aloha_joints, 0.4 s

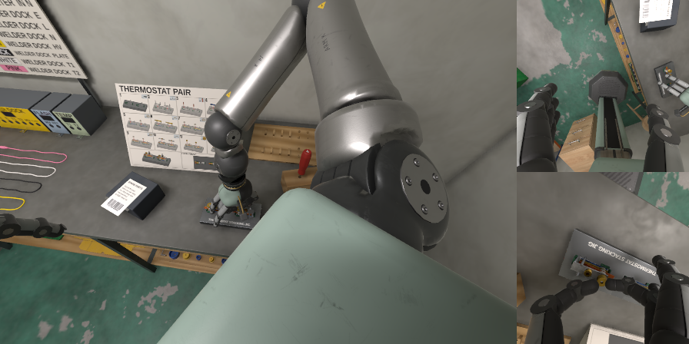R joints -59 131 33 139 -53 -10 107, 338 -264 55, 1 0 -100, 50 87 0, 8, tips 0 -15 129, 23 78 145, 0 11 131, -23 77 145. L joints 145 28 -110 121 -71 45 -88, 398 103 361, 0 0 -100, 0 -100 0, 126, tips 0 76 145, 23 -74 147, 0 -74 147, -23 -74 147. Torso joints 739. Base. Head -52 52. Camera 100 -60 639, 38 -48 -79, -79 -62 0
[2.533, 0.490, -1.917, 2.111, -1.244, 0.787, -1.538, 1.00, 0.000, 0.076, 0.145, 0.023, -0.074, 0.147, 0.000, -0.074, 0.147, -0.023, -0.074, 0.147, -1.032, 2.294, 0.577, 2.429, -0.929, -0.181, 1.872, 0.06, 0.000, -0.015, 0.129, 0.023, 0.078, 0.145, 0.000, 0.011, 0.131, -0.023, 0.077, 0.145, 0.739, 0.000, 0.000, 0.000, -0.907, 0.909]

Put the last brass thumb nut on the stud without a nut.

[2.535, 0.489, -1.917, 2.109, -1.245, 0.790, -1.540, 1.00, 0.000, 0.076, 0.145, 0.023, -0.074, 0.147, 0.000, -0.074, 0.147, -0.023, -0.074, 0.147, -1.037, 2.287, 0.578, 2.427, -0.929, -0.183, 1.679, 0.09, 0.000, -0.017, 0.129, 0.023, 0.080, 0.144, 0.000, 0.013, 0.131, -0.023, 0.079, 0.144, 0.738, 0.000, 0.000, 0.000, -0.907, 0.909]
